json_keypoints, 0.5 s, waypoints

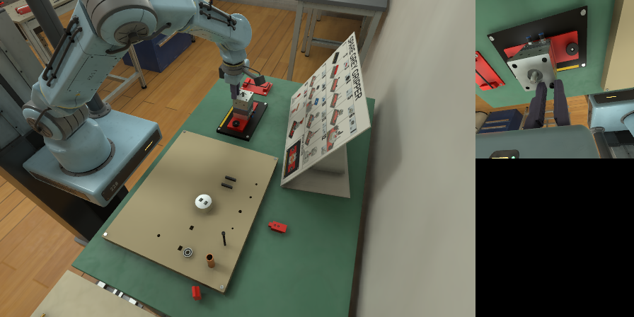R 430 326 93, 0 0 -100, -1 -100 0, 13. Base. Camera 712 -303 602, -26 58 -77, 92 38 -2
{"arm": {"points": [429.8, 326.4, 213.5, 430.1, 343.0, 93.5, 429.9, 310.0, 93.4]}, "base": [0.0, 0.0, 0.000]}

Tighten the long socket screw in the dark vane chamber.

{"arm": {"points": [430.3, 325.9, 213.5, 430.5, 336.3, 93.6, 430.2, 316.3, 93.5]}, "base": [0.0, -0.2, 0.000]}
